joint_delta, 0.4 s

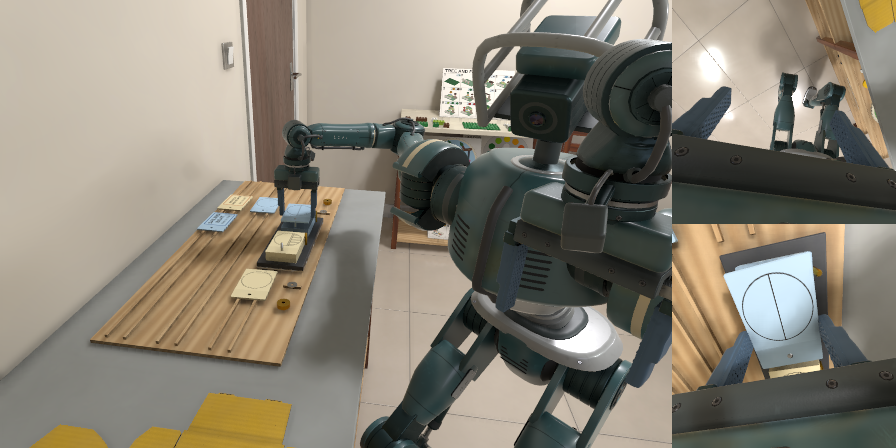R joints 88 133 -82 115 -85 94 -64, 136 -576 77, 1 1 -100, -73 69 0, 73. L joints -26 135 60 104 135 -100 51, 357 215 309, 0 0 -100, 0 -100 0, 110. Torso joints 253. Base. Camera 717 336 560, -55 -71 -43, -79 61 2

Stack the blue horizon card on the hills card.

R498504466505486468524490 B500500500
